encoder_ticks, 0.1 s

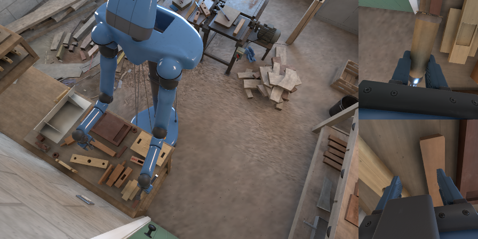R joints -5 25 73 -1 -98 95, 588 -181 902, 0 -1 -100, -100 0 0, 68. L joints 15 32 65 0 -86 161, 647 364 924, 17 5 -98, -6 -100 -7, 30. Torso joints 771. Base. Camera 668 554 2443, -36 -16 -92, -50 86 5
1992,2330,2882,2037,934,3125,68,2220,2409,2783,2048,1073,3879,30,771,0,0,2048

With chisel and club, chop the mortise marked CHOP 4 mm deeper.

1990,2327,2888,2035,931,3127,68,2223,2407,2788,2051,1072,3877,0,771,-18,24,2050
